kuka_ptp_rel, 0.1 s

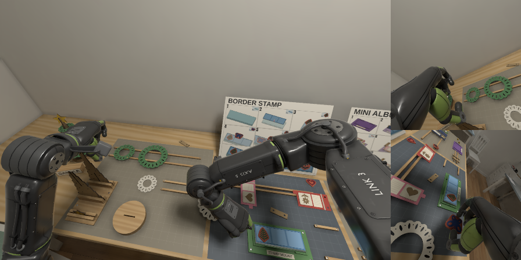R joints 83 15 -114 109 -86 100 32, 303 -113 63, 1 0 -100, -43 -90 0, 19, tips 17 23 107, 17 70 108, 6 45 62, -10 43 56, -22 42 51. L joints 20 27 2 137 19 -97 21, 463 280 252, 34 3 -94, -94 -8 -34, 27, tips 16 -18 106, 16 -76 108, 6 -44 74, -10 -40 66, -22 -39 59. Torso joints 458. Base. Camera 107 1 634, 74 -1 -67, -1 -100 0

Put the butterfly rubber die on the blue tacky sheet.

R: PTP_REL {A1 0.12, A2 3.78, A3 0.16, A4 0.38, A5 2.16, A6 -1.72, A7 3.47}
R: GRIP(3.8)
L: PTP_REL {A1 0.15, A2 0.02, A3 0.02, A4 0.01, A5 0.08, A6 -0.15, A7 0.01}
L: GRIP(27.1)
